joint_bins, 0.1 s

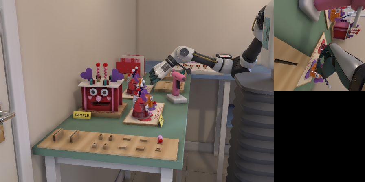R joints 10 39 103 53 -60 -85, 542 -399 52, 65 -35 -67, 30 93 -19, 5, tips 18 32 107, 18 60 108, 7 45 63, -10 43 57, -22 42 51. Torso joints 360. Base. Camera 344 1145 434, 17 -95 -27, -98 -18 0

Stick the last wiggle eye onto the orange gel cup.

132 118 119 111 135 93 0 127 127 128 128 128 128 128 128 128 128 128 128 128 128 128 128 128 128 128
